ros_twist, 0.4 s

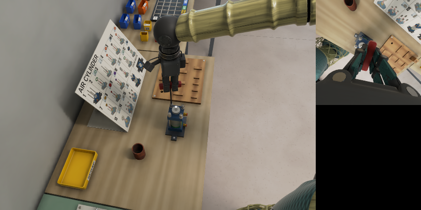R 676 -188 259, 0 1 -100, 60 -80 -1, 17. Base. Camera 403 275 921, 33 -46 -83, -86 -51 -7

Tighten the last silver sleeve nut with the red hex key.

twist: {linear: {x: -0.001, y: 0.000, z: 0.032}, angular: {x: 0.00, y: -0.01, z: 0.66}}
gripper: {position: 0.000}
cmd_vel: {linear: {x: 0.000, y: 0.000}, angular: {z: 0.000}}
